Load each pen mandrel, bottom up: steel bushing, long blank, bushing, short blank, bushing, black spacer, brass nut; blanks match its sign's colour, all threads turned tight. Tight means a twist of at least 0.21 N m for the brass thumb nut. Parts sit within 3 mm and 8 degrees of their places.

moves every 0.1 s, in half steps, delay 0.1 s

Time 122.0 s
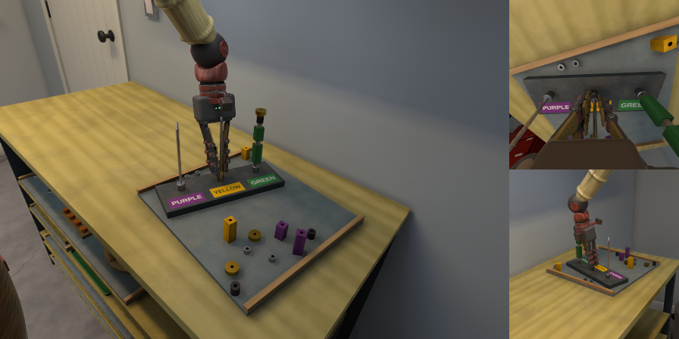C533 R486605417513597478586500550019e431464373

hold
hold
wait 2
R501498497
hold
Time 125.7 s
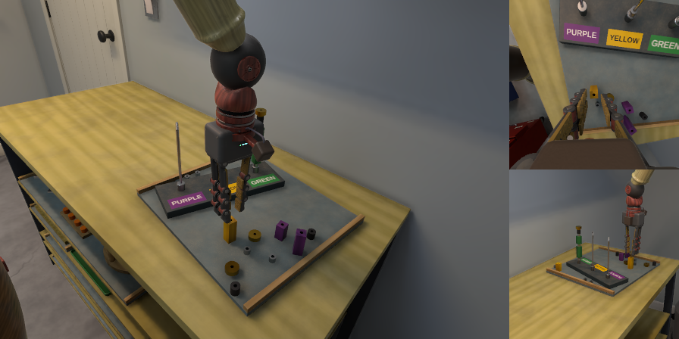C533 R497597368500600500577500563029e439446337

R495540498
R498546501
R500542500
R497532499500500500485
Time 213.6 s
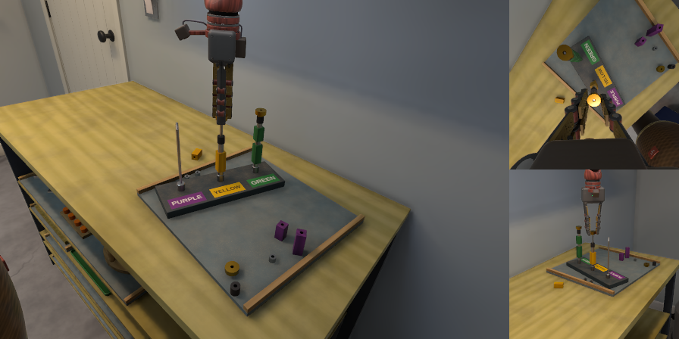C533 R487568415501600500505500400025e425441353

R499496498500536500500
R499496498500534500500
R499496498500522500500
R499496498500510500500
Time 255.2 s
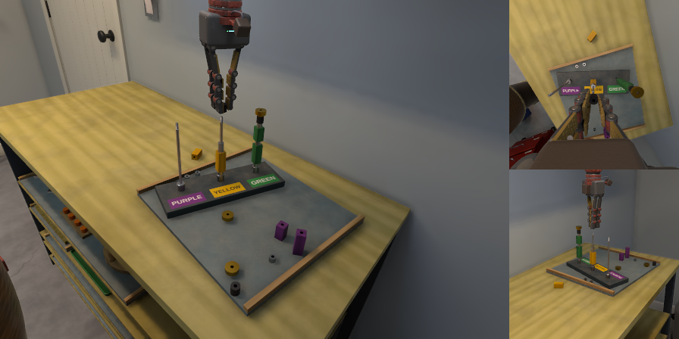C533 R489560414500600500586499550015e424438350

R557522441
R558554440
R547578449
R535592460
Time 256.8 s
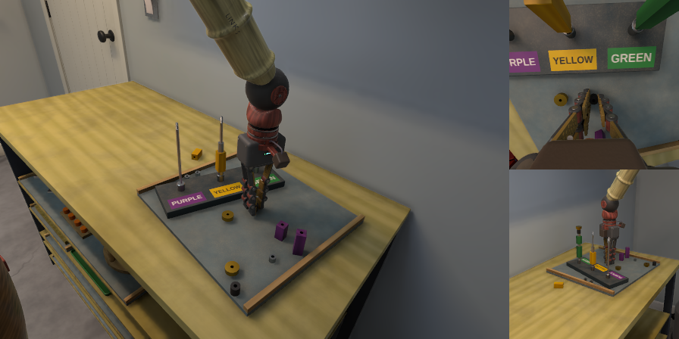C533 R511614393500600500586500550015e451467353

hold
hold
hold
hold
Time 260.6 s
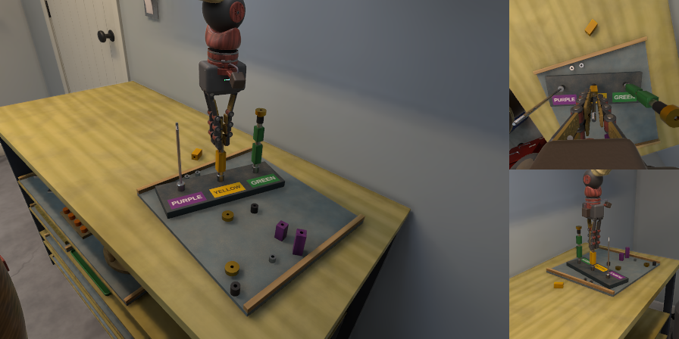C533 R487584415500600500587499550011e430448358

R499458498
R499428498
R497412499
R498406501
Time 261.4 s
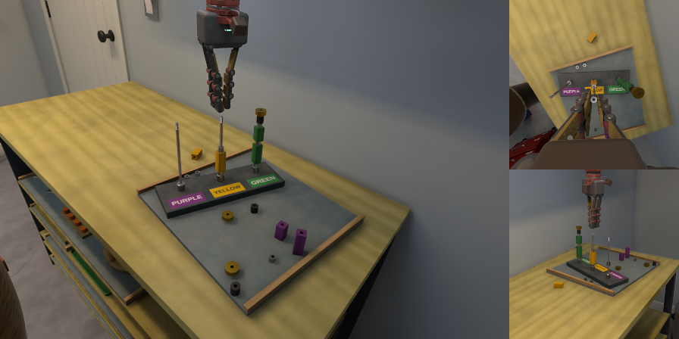C533 R486560415501600500587499550011e423437351

R433490462500498500500
R423506456
R430512461
R442516466
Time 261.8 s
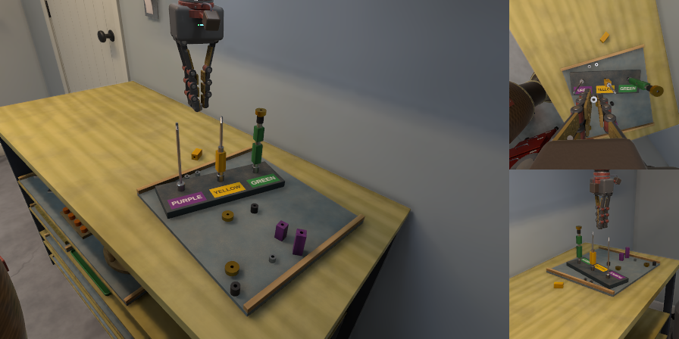C533 R474559407501600501586499550011e415431345

R453518473
R466514480
R479508487
R491500491
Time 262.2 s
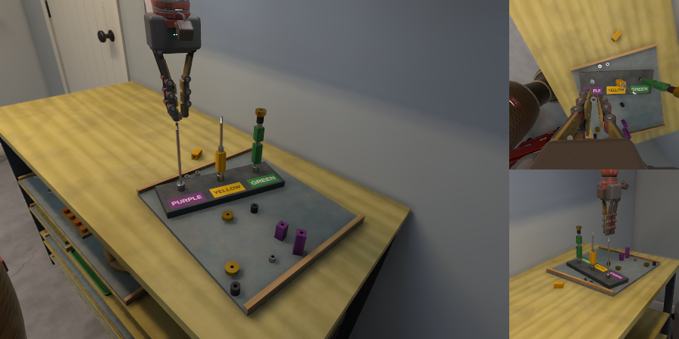C533 R465563403501600500586499550011e410429342

hold
hold
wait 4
R501496497
hold
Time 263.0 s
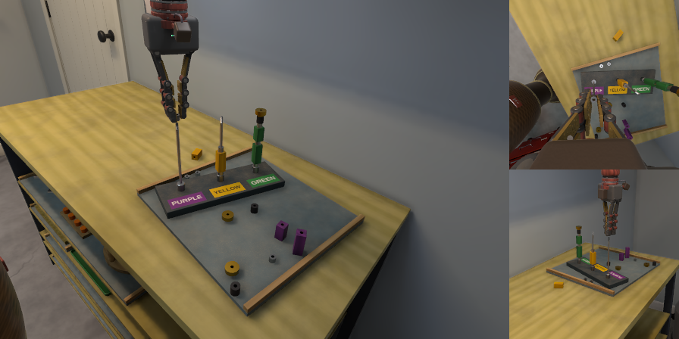C533 R465563402501600500586499550011e409428341

hold
hold
R498500497
R498502497
R498506497
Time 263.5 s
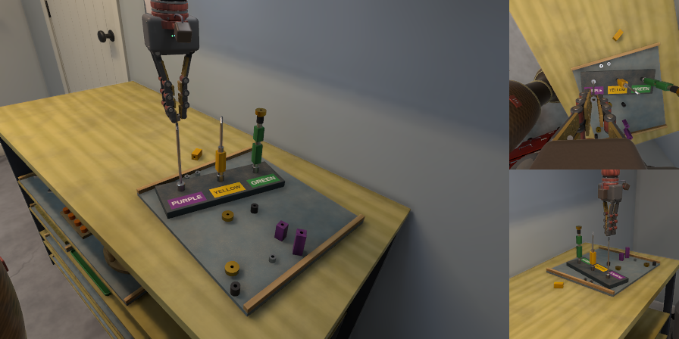C533 R465563402501600500586499550011e410428341

R499506498
R499508498
R499508498
R498508497
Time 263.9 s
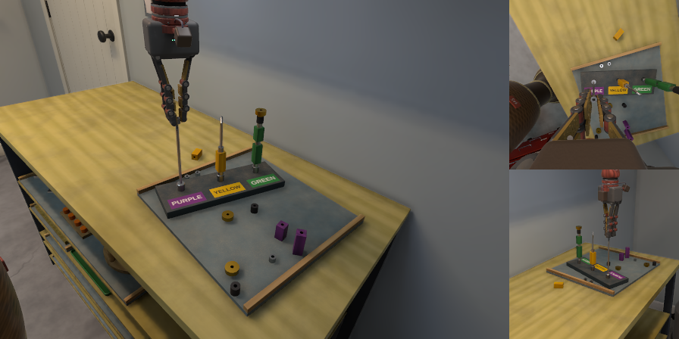C533 R465565402501600500586499550011e410429342

R499508498
R499508498
R499508498
R499508498
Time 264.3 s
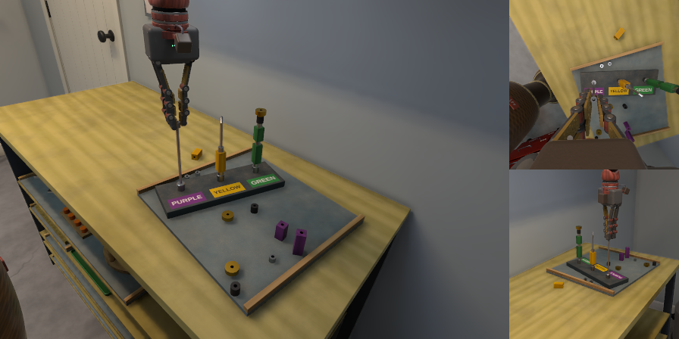C533 R465567402501600500586499550011e411430343

R499506498
R499504498
hold
hold
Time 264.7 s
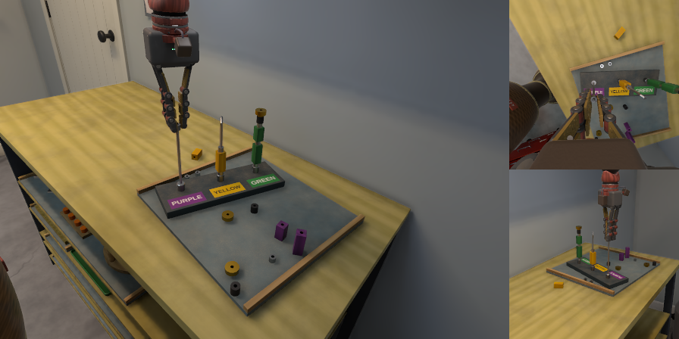C533 R465569402501600500586499550011e412431343

R497502499
hold
R496502500
hold
hold
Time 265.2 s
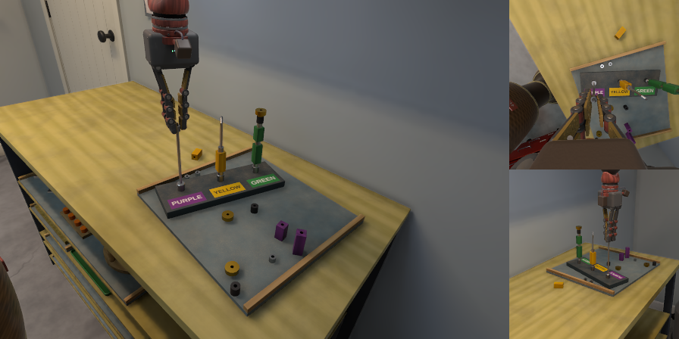C533 R464570402500600500586500550011e412431344

R499512498
R501532497
R501558497496500497500
R499572498490500494500
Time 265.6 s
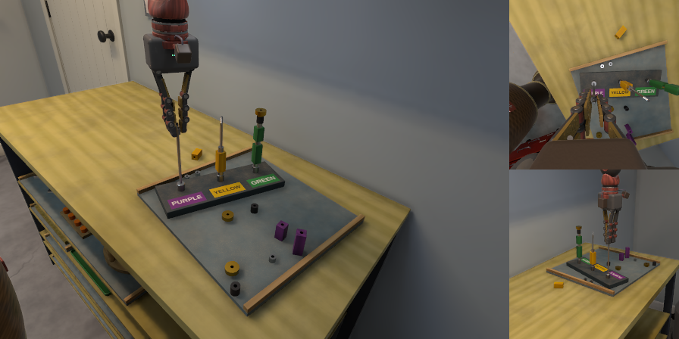C533 R464573402501600500586499550011e413432345

R496582500480500488500
R496582500473500485500
R496582500473500485497
R497576499479500487500
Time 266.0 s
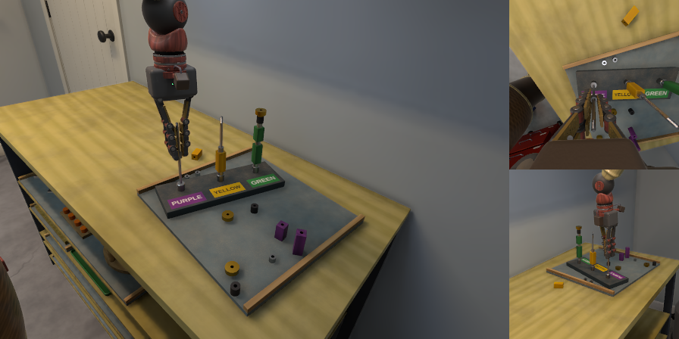C533 R464589403507599488586500550011e417442356

R498564497489500492507
R498550497
R500532496
R500518496502500499511
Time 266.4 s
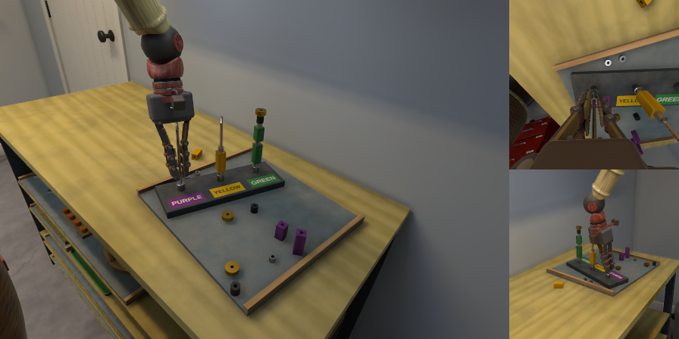C533 R464602403513597478586500550012e419452366

hold
R499500498
hold
hold
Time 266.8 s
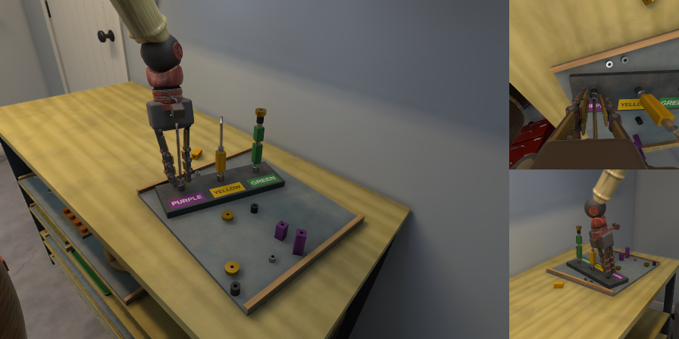C533 R464605403513597478586499550023e420454367

hold
hold
R499476498
R499456498501500502500
R498434501506500503500
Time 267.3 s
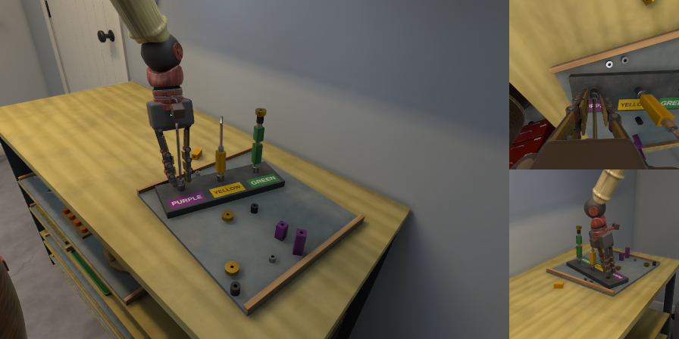C533 R464604403513597478586500550023e419453367

R494432506514500508500
R484448525528500517500
R475474546540504523506
R481494565542522522500
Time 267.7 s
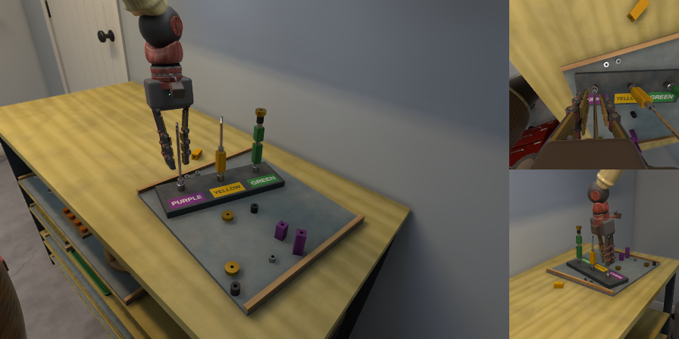C533 R462592405508599488586499551023e417444359

R493504577539540517500
R501510580540554514500
R503512576545560511500
R507512567545562507500
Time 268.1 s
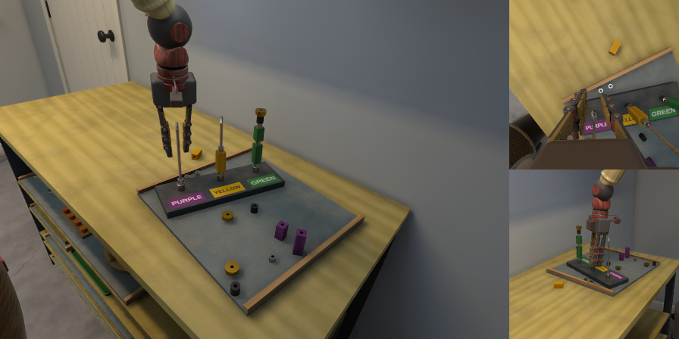C533 R460593420496599516596499529029e420444357

R507514562542560502500
R507524562536550498500
R507536562528536496500
R507546558517522497500
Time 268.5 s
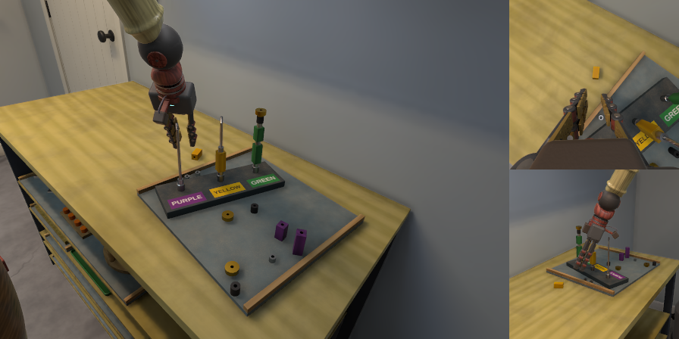C533 R461596434505590543599500489029e417451355

R508546548
R506540531
R503526519
R498512505
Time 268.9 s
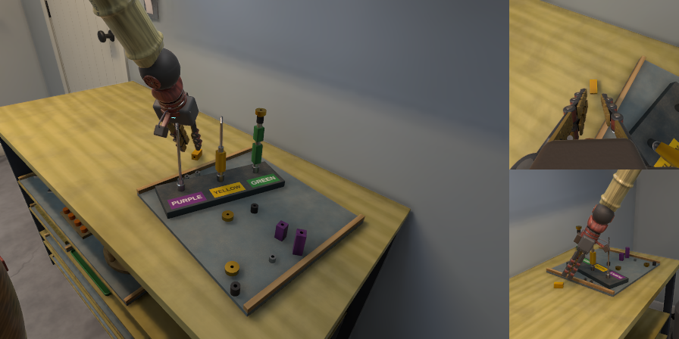C533 R463606444510587548598500480029e417463359

hold
R498496497502500499500
hold
hold
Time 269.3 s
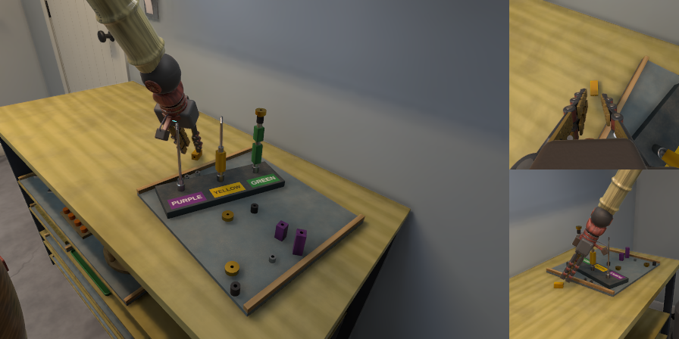C533 R463607445510587549598500480029e417465359

R502510508
R504522516500502500500
R504532520
R504528520502502499485
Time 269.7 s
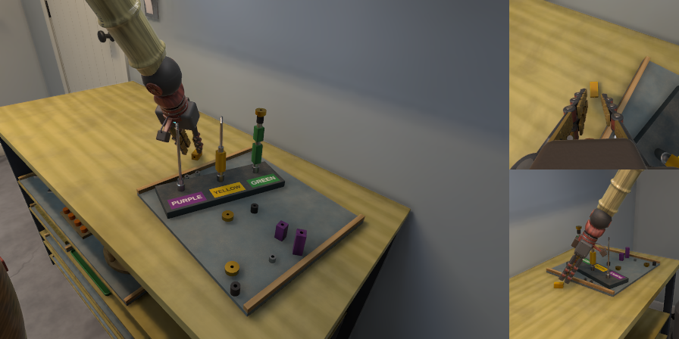C533 R463610447511587549598500480029e418467361

R501522511
R500512504
hold
hold
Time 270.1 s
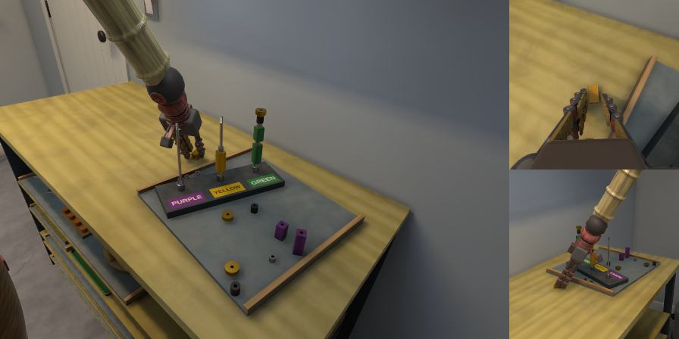C533 R464615450511586549598499479029e418473363

hold
hold
hold
hold
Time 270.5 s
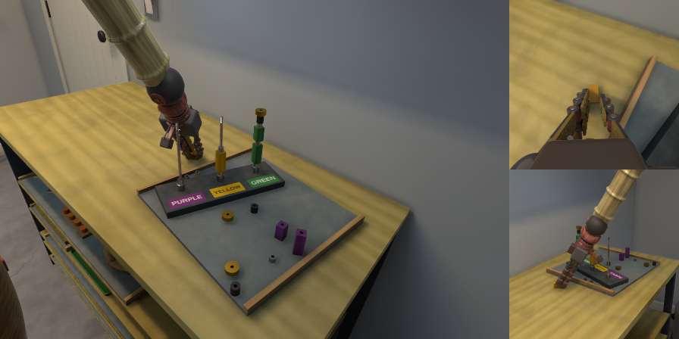C533 R464615450511586549598499479019e418473363

R499496498500500500494
hold
hold
hold
R500482496
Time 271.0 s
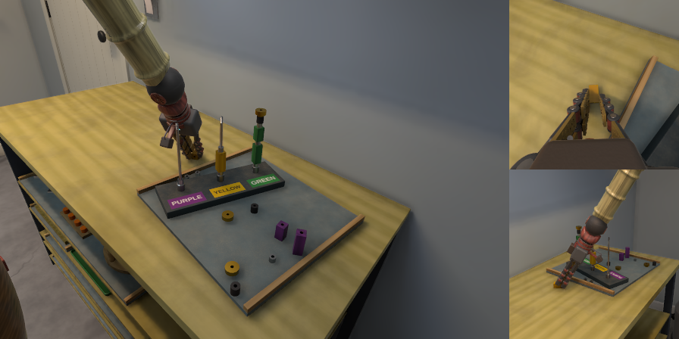C533 R464615451511586549598499479019e418473364

R501468497498498501500e503482501
R500464500490492503500
R501474502482488505500
R503482505475484505500
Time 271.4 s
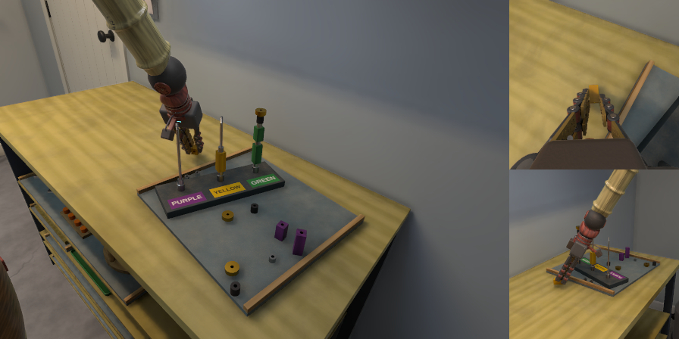C533 R464610450509588546598499482019e419469364

R503488505468480504500
R500490504463478504500e520496557
R500488504461476503500e508524548
R502486503454472500500
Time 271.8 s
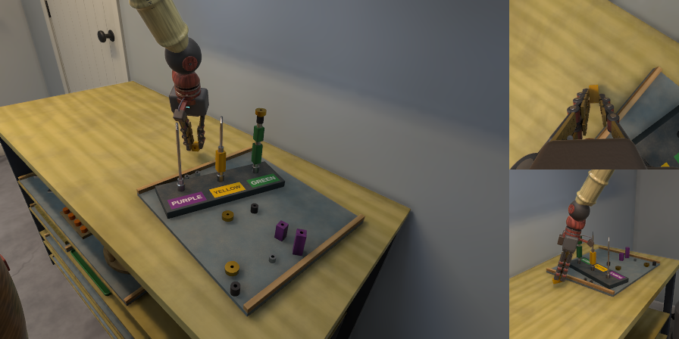C533 R464608452501597526600500496019e425461376

R501486506451468498500
R503490510446468493500
R500494512447466491500
R497492511448466488500
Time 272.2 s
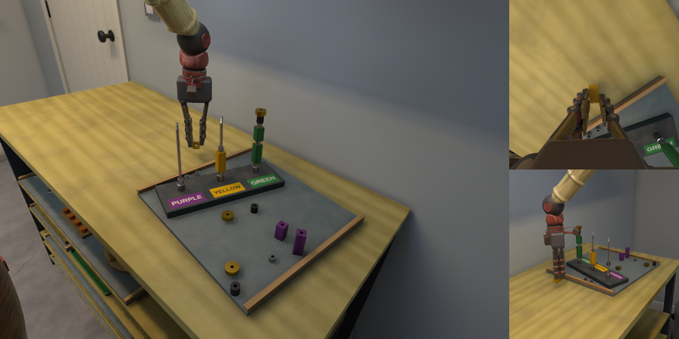C533 R465606454502600492598500517019e424469386

R493494508448466485500
R492494507449468483500
R491496505450468480500
R490498506452466479500
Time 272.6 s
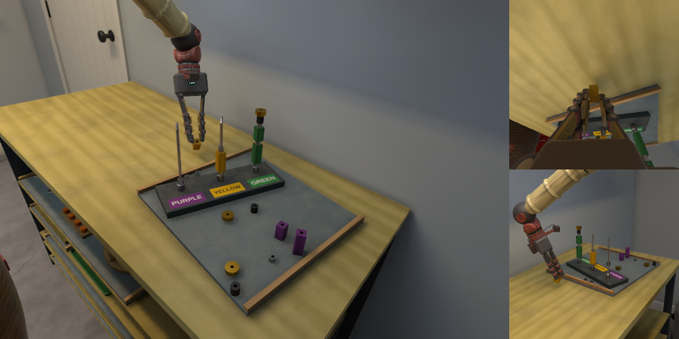C533 R464605457517590460592500539019e418486399

R490500506454466475500
R489504501455466472500
R488508500456466470500
R487514498460468469500
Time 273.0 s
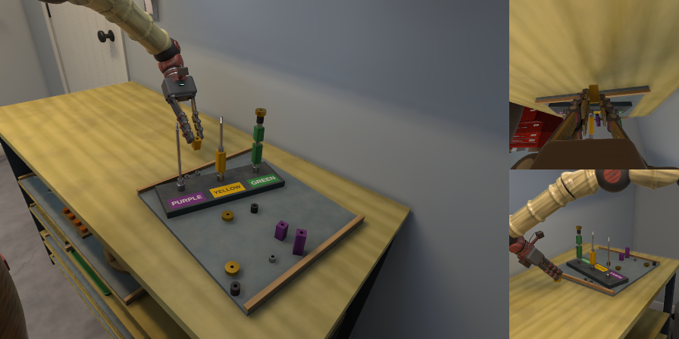C533 R463605458543569441581500559019e408505409

R490522499470474475500
R495530496483486486500
R501532493
R501524493
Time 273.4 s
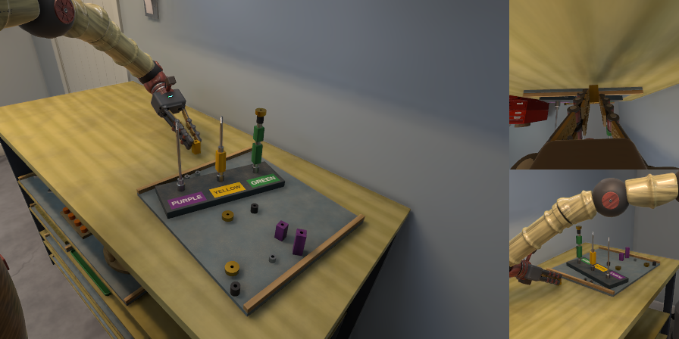C533 R461610459560550438572501570019e400521412

R499514494
hold
hold
R500500496501500502516
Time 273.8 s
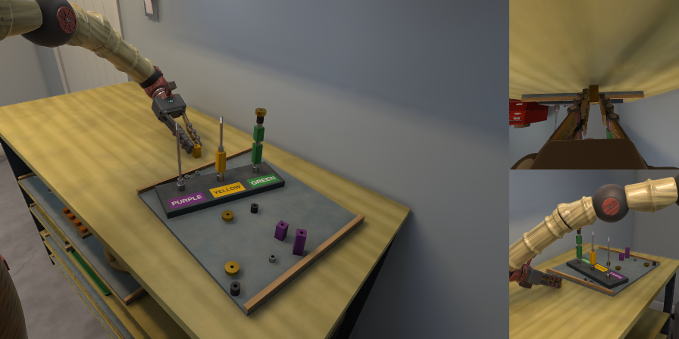C533 R461613459560550438571500570019e400525412

hold
hold
hold
hold
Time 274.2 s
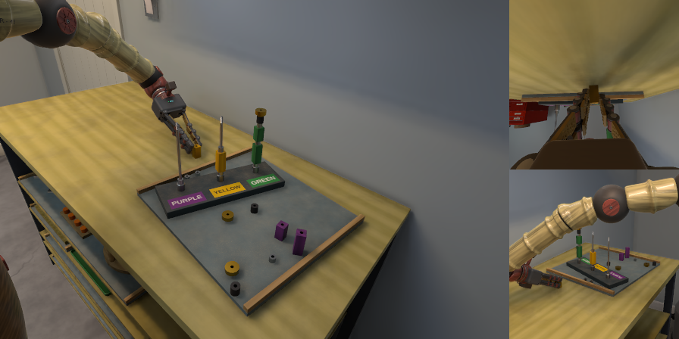C533 R461614459560550438572501570022e400526412

hold
hold
hold
hold
